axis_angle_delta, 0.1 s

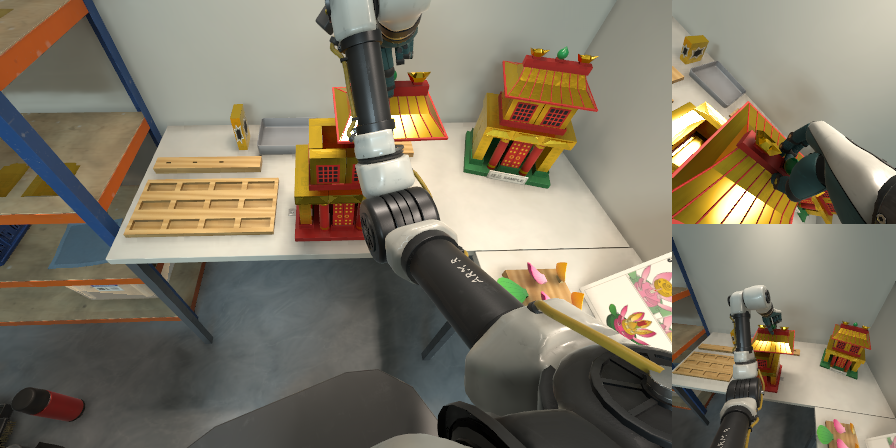R 597 -342 366, -6 -21 -98, 96 -29 0, 18, tips 15 29 124, 23 62 125, 6 62 125, -10 42 56, -22 42 50. Base. Camera 84 -31 692, 56 -23 -79, -36 -93 1

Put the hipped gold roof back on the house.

position: 1.2 5.2 -0.7; rotation: 0.10 0.12 0.99 0.5; gripper: 0.3; thumb: 0.1 0.8 -0.2; index: -0.1 -0.5 -0.1; middle: 0.0 -0.4 -0.2; ring: 0.0 -0.1 0.1; little: 0.0 0.0 0.0
base: 0.0 0.0 0.0
